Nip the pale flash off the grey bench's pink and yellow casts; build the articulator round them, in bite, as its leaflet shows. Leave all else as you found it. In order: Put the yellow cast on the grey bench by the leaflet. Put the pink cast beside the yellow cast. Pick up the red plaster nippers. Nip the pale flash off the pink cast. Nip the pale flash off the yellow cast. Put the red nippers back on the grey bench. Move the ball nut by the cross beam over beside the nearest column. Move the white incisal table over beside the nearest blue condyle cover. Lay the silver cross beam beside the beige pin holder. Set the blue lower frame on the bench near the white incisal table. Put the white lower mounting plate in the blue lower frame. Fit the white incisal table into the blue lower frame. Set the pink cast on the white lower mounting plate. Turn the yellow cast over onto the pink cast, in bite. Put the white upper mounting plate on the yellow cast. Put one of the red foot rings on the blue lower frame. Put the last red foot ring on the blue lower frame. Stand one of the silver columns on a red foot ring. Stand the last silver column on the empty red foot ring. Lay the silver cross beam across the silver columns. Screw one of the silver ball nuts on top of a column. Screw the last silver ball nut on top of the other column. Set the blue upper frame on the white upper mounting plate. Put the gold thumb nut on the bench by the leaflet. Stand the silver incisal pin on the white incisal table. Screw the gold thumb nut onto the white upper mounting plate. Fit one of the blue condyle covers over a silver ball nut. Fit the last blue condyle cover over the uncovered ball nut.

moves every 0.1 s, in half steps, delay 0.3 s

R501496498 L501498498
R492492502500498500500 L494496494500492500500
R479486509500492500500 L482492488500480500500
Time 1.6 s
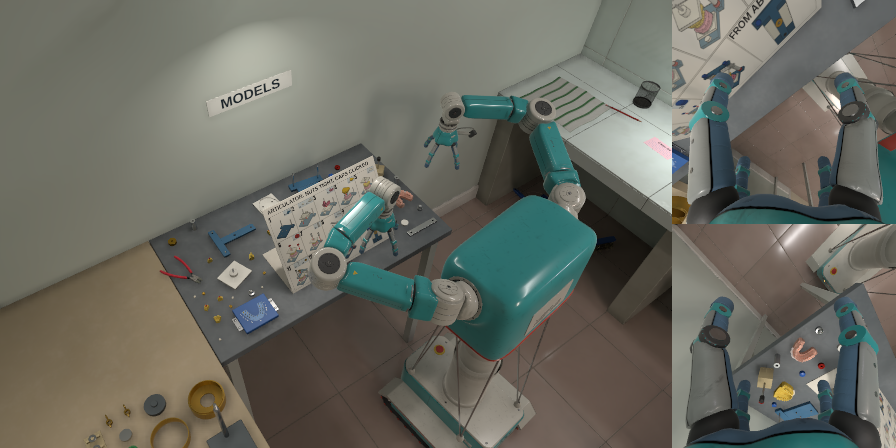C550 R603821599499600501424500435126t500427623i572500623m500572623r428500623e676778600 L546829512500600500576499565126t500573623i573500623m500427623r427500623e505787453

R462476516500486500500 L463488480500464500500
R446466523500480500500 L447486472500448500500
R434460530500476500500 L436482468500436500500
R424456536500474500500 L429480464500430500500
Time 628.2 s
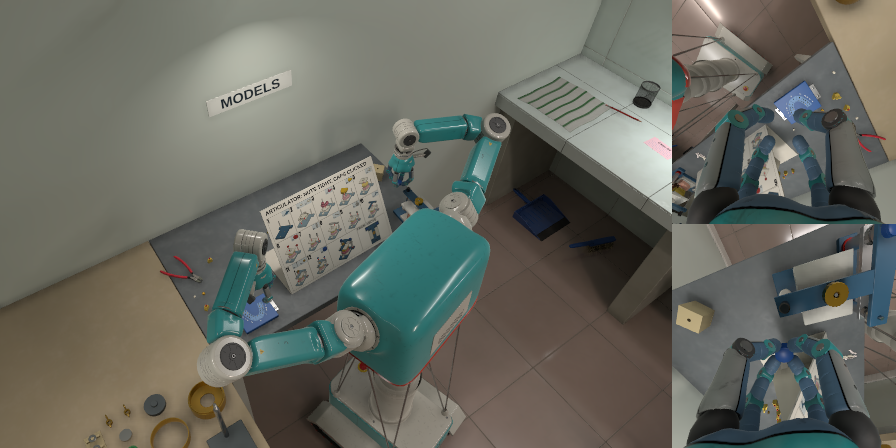C550 R565827571500600501452500412015t500486623i514500623m500515623r486500623e636781584 L459809449500600500426500433034t500523623i524500623m500476623r477500624e451764377

R498498495
hold
hold
hold
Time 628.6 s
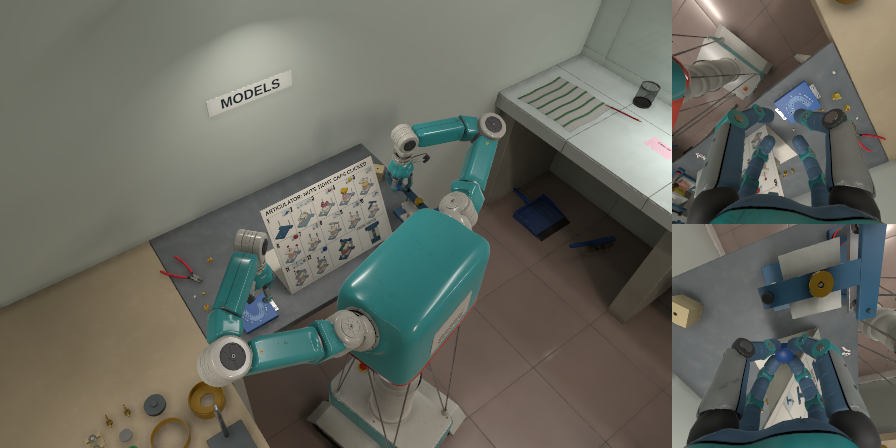C550 R563827566500600501452500412015t500486623i514500623m500515623r486500623e633782586 L459809449500600500426500433034t500523623i524500623m500476623r477500624e451764377

hold
R500498500
hold
hold
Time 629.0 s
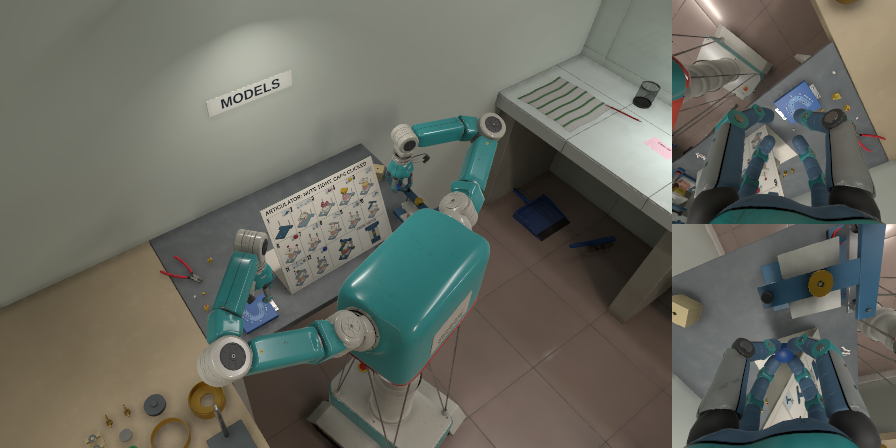C550 R563827566500600501452500412015t500486623i514500623m500515623r486500623e633782586 L459809449500600500426500433034t500523623i524500623m500476623r477500624e451764377

B499500500
B491500500
R501498498 B476500500
B462500500
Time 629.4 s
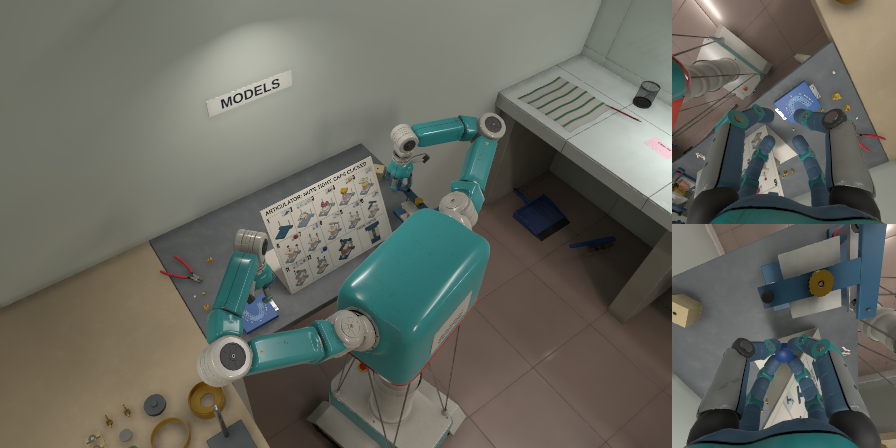C550 R563827567500600501452500412015t500486623i514500623m500515623r486500623e633782586 L459809449500600500426500433034t500523623i524500623m500476623r477500624e451764377

B453500501
B450500500
B453500500
B462500500
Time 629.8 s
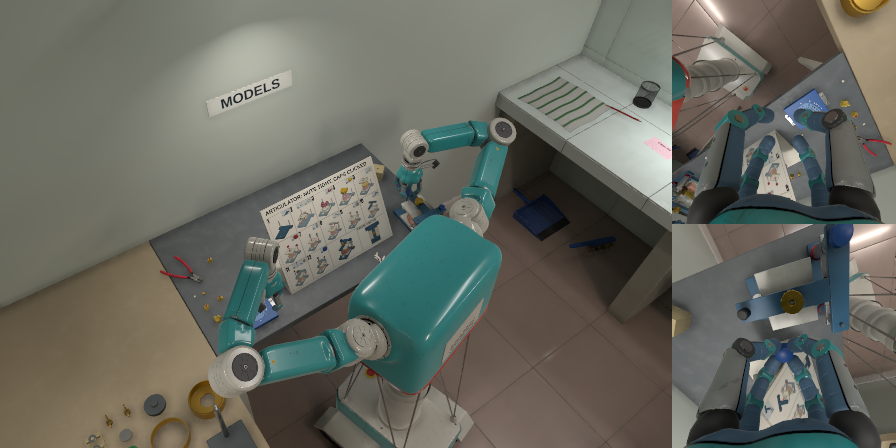C550 R573827558500600501452500412015t500486623i514500623m500515623r486500623e640782580 L469809441500600500426500433034t500523623i523500623m500476623r477500624e458764371

B477500500
hold
hold
hold
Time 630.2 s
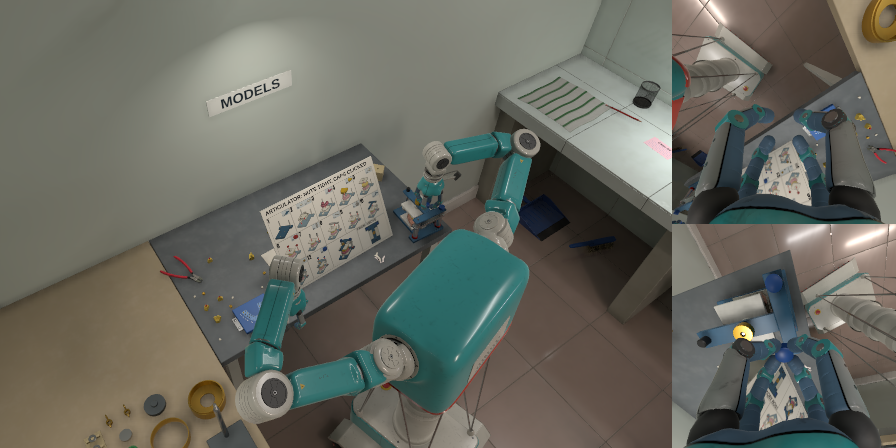C550 R587827546499600501452500412015t500486623i514500623m500515623r486500623e655782567 L483809429500600500426500433034t500523623i523500623m500476623r477500624e473764358

hold
hold
hold
R489504494
